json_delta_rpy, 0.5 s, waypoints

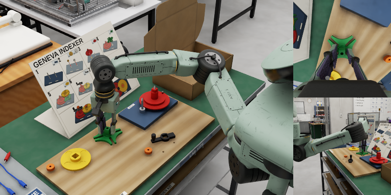R 711 134 52, 0 0 -100, -90 -43 0, 29. Base. Camera -90 769 926, 56 -58 -59, -72 -69 0

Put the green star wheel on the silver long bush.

{"arm": {"position": {"x": -0.1, "y": -0.3, "z": 0.6}, "grip": 0.07}}
